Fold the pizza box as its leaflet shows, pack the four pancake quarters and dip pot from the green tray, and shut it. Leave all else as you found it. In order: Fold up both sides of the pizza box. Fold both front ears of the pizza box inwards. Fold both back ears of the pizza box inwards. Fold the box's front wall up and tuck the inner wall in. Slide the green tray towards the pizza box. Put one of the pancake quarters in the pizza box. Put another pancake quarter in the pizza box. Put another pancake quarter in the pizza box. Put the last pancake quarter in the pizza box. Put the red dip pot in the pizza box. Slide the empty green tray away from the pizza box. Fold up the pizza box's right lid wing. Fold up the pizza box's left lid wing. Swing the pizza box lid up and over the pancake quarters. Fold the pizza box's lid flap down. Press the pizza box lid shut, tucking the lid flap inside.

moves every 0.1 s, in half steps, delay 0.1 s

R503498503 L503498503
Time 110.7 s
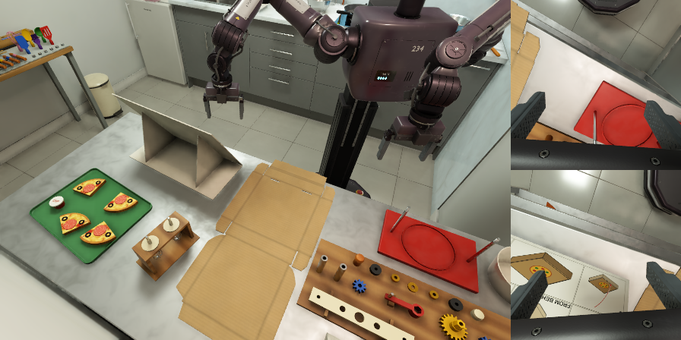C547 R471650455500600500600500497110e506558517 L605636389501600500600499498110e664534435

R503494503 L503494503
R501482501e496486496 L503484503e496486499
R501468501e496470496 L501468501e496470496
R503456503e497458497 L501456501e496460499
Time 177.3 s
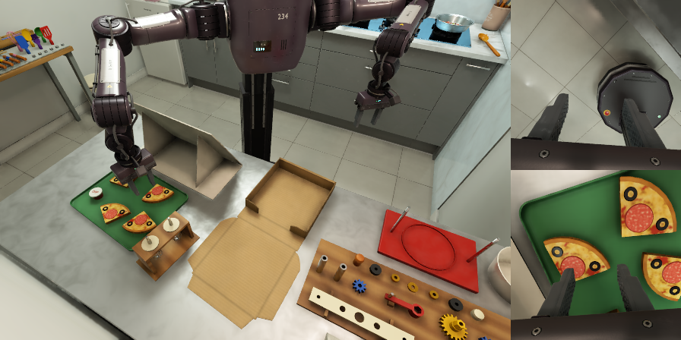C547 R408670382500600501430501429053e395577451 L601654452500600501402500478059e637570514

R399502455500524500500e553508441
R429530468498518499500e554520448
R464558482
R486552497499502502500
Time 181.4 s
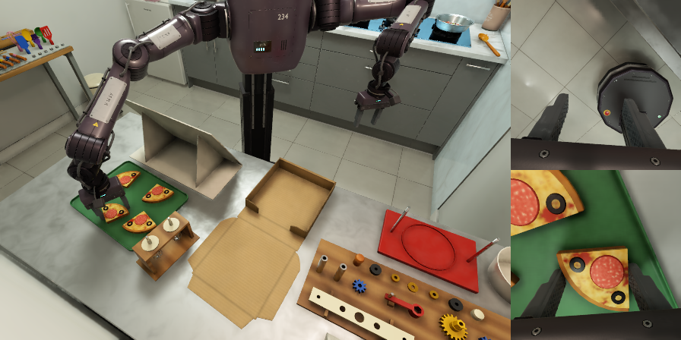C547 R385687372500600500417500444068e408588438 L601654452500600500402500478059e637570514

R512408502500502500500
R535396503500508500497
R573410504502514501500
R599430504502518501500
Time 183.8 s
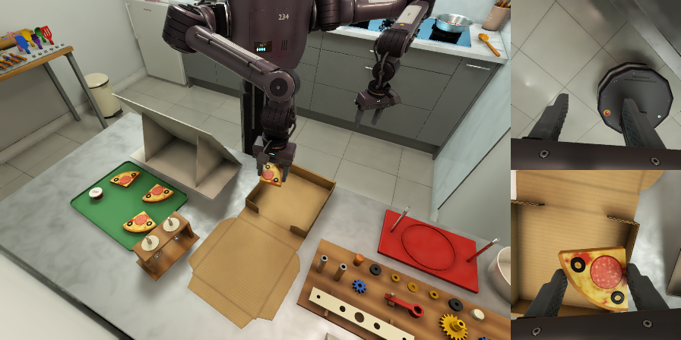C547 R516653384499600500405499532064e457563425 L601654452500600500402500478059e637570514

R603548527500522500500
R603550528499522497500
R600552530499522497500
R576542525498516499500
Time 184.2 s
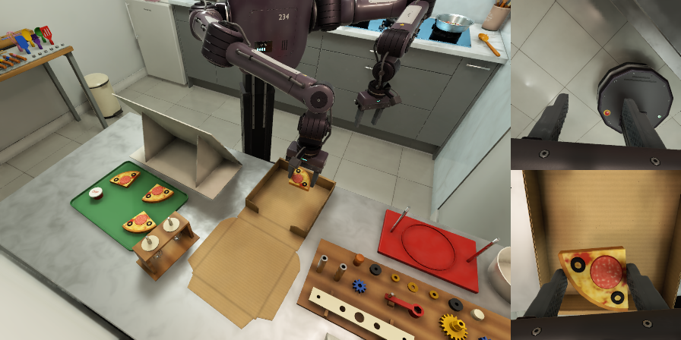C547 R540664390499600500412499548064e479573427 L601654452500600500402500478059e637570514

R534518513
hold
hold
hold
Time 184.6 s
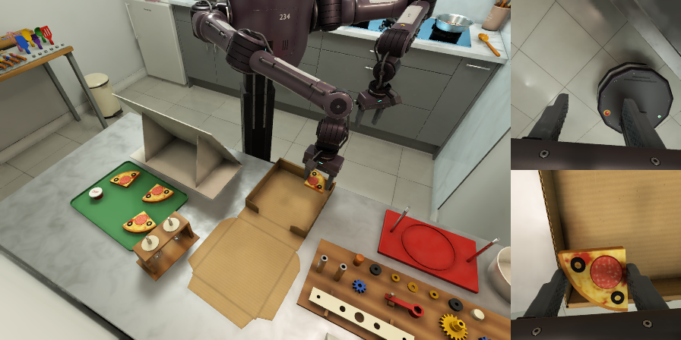C547 R551670392499600500416500554064e490579432 L602654452500600500402500478059e637570514

hold
hold
R494500504
hold
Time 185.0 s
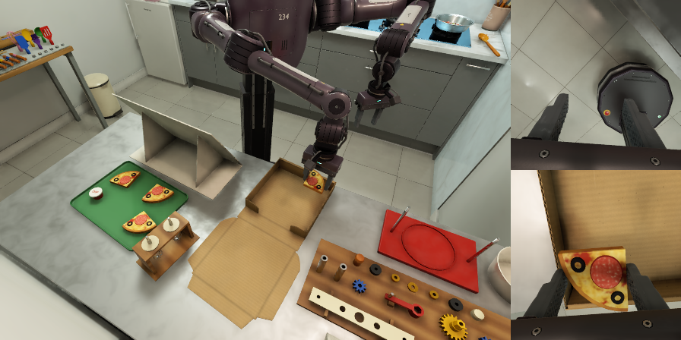C547 R550670392500600500416500554064e490579432 L601654452500600500402500478059e637570514

hold
hold
hold
R496536505
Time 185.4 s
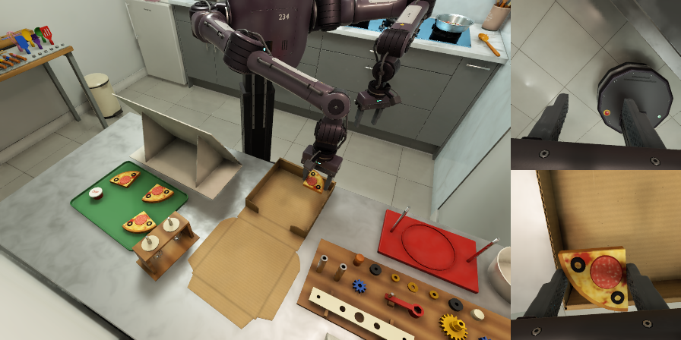C547 R550670392500600500416500554064e490579432 L601654452500600500402500478059e637570514

R495572509501500498500
R495572507
R494552504
R496534505500500500500
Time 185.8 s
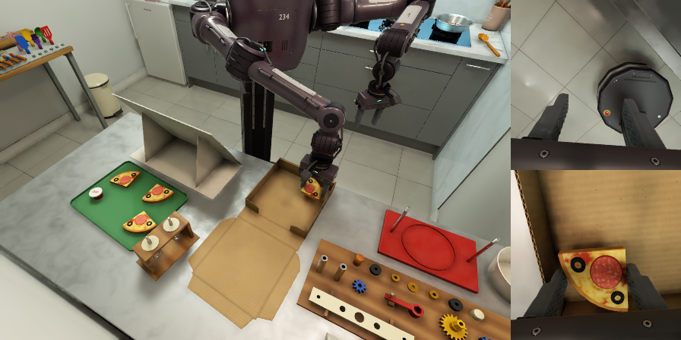C547 R550682393500600500416500554064e491586433 L601654452500600500402500478059e637570514

R497520503500500500517
R497508503
hold
hold
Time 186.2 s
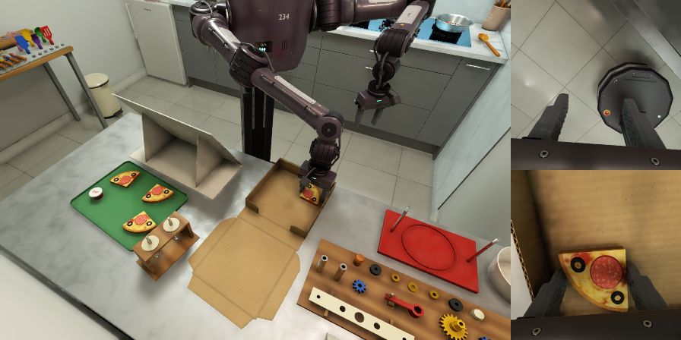C547 R550687393500600500416500554064e493590434 L601654452500600500402500478059e637570514

hold
hold
R496498505
hold
hold
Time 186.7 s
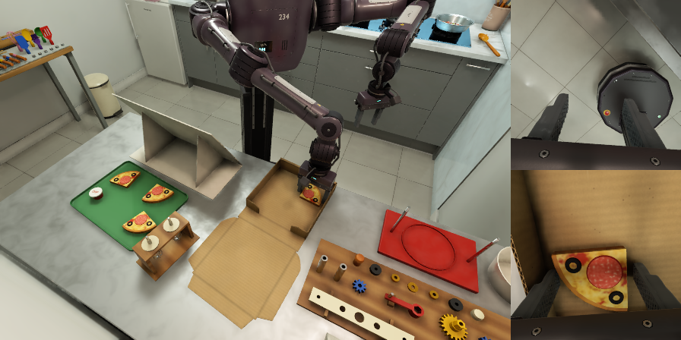C547 R550688393500600500416500554081e493590434 L601654452500600500402500478059e637570514

hold
hold
hold
R494498504
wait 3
R495444502
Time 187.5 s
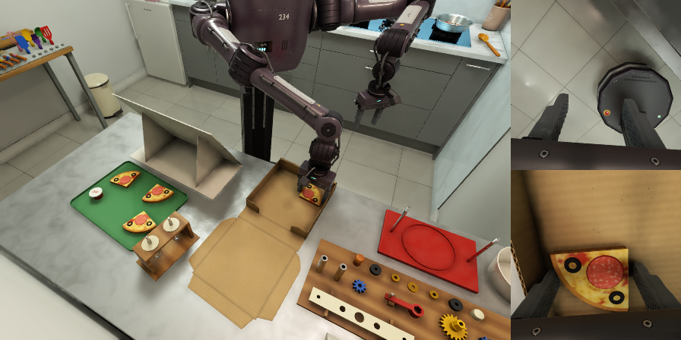C547 R549688393500600500416500554081e492590434 L601654452500600500402500478059e637570514

R487394499500502500507e475428482
R454394485500504500500e451424473
R418424473500506500512e426448470
R395446462500510500500
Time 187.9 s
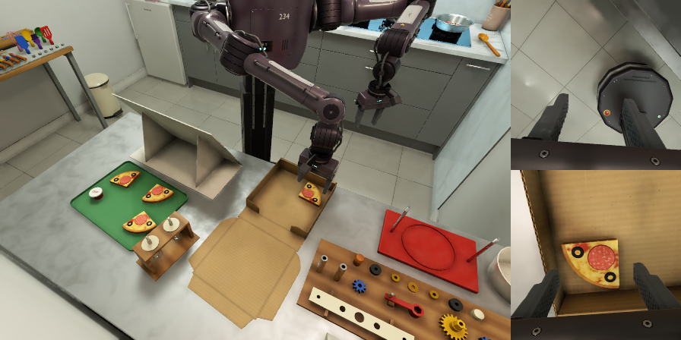C547 R546671392500600500416500555081e485578429 L601654452500600500402500478059e637570514

R383460458500510500500
R383468460500510500500e413474486
R380472467502512501500e419468495
R378474473502512501500e418470501
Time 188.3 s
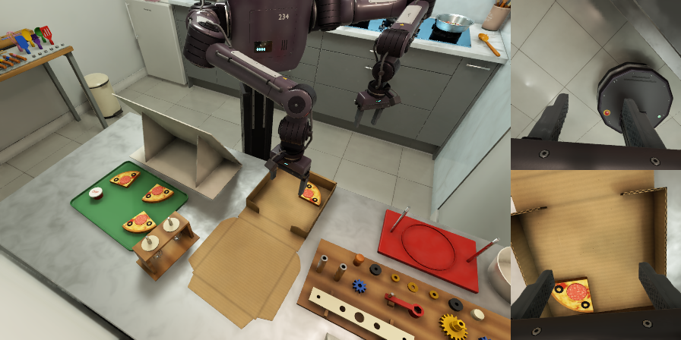C547 R522662382500600499421500561093e463570424 L601654452500600501402500478059e637570514

R376476476500512500500e414478506
R374480482500512500500
R373484486500510500500
R373488490500512500500
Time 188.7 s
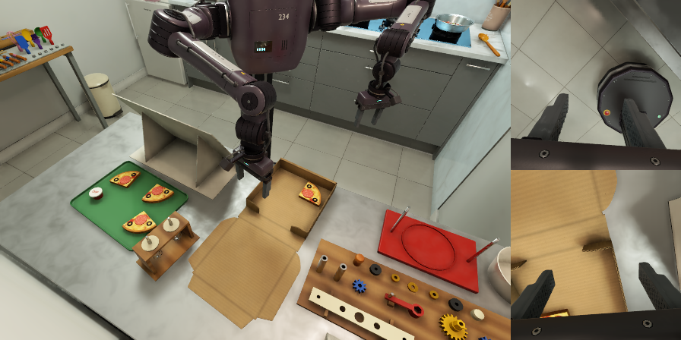C547 R495657377500600500427500568093e442564425 L601654452500600500402500478059e637570514

R373490496500512500500
R372494505500512500500e424496531
R372498511500512500500e429494535
R374500516500512500500e430504538
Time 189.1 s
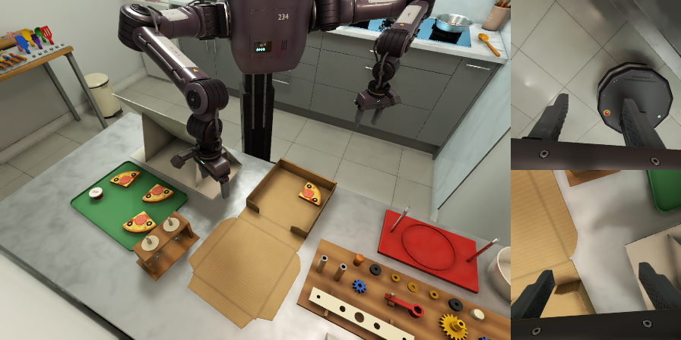C547 R467655375501600500433500574093e423563432 L601654452500600500402500478059e637570514

R376504521499512502500
R376510528499512502500
R378510533500512500500
R380514540502512501500
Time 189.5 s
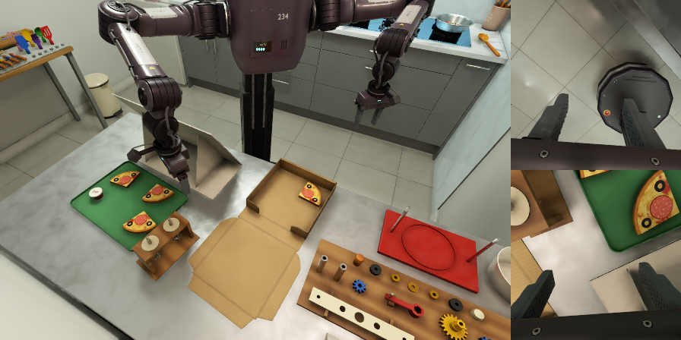C547 R440656379500600499440501580093e405565443 L601654452500600500402500478059e637570514

R383518543500512500500
R385522548500512500500
R388524553499510502500
R391526557499510502500
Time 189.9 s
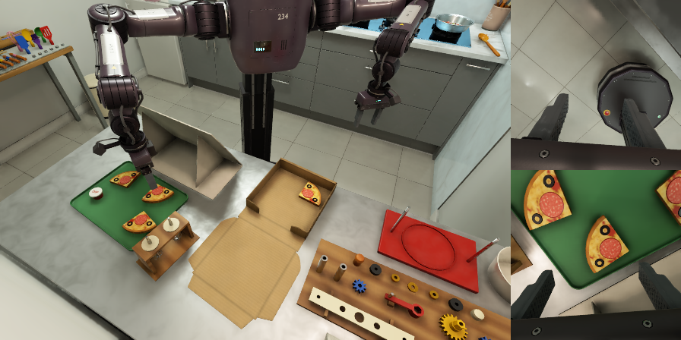C547 R413660389501600500448501585093e392571457 L601654452500600500402500478059e637570514

R395528561500510500500
R402532561500510500500
R411540558499510502500
R439558541501508503500
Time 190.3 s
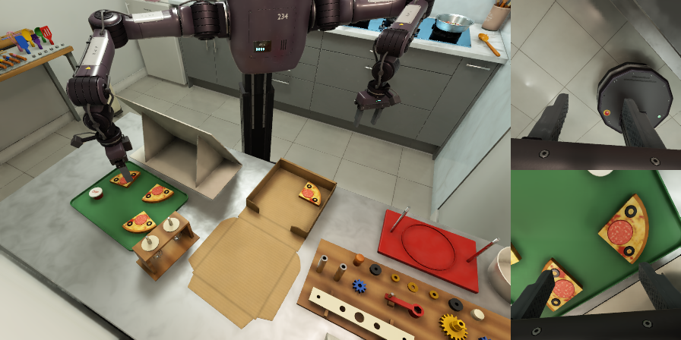C547 R390667401501600500454501589093e383580472 L601654452500600500402500478059e637570514

R468568522
R490544509
R501512503
hold
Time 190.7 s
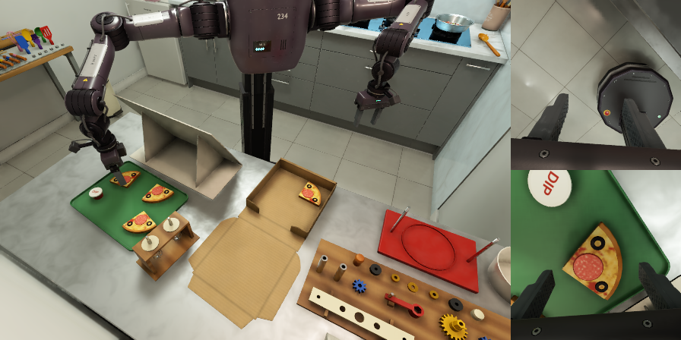C547 R381679407500600501457500590093e382582475 L601654452500600501402500478059e637570513

R500496504
R501500503
R506516500498502499500
R509532499498502499497
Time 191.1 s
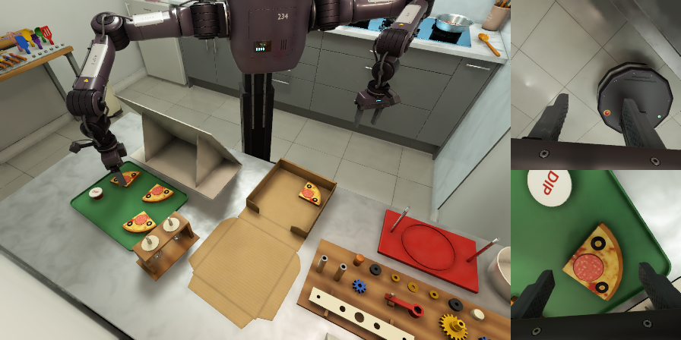C547 R381680407500600500457500590093e382582475 L601654452500600500402500478059e637570514

R506534500
R504526501
R503514503
R501504503500500500497
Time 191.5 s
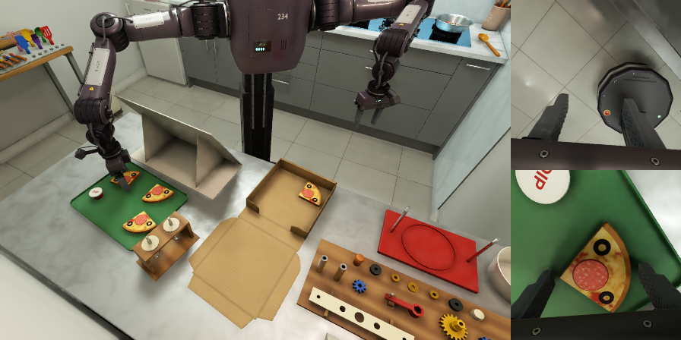C547 R382687407500600500458500591090e383582472 L601654452500600501402500478059e637570514

R501498503
R501496503499500502497
hold
R502498501500500500497
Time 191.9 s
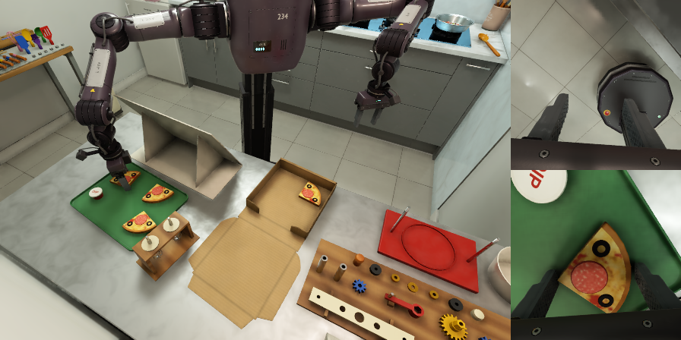C547 R382687407500600500458500591084e383582472 L601654452500600500402500478059e637570514

hold
R501498503500500500497
hold
R501496503498500499497
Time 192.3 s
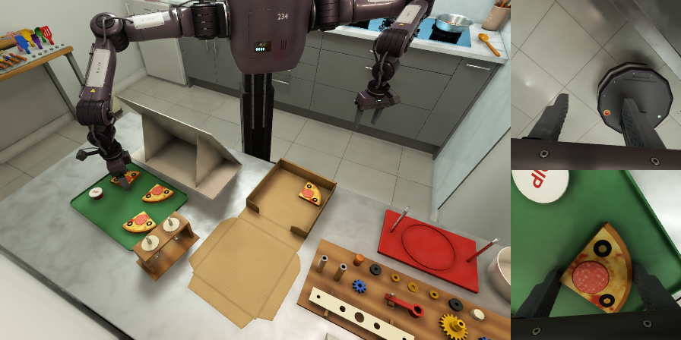C547 R382687407500600500458500591078e383582472 L601654452500600500402500478059e637570514

hold
hold
R501498503500500500497
hold
hold
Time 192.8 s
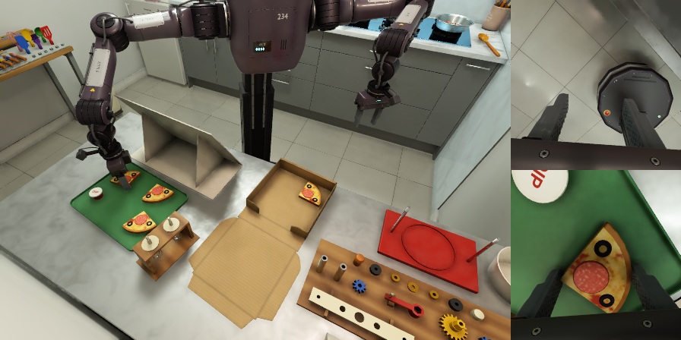C547 R382687407500600499458501591075e383582473 L601654452500600500402500478059e637570514

R501498503500500500497
hold
hold
R502498501
R506498500500500500497
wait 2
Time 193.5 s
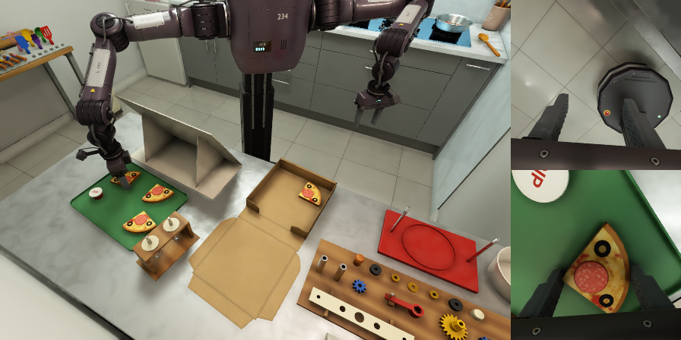C547 R382687407500600500458500591072e383582472 L601654452500600500402500478059e637570514

hold
R501482503500500500497
R503462503
R509428499
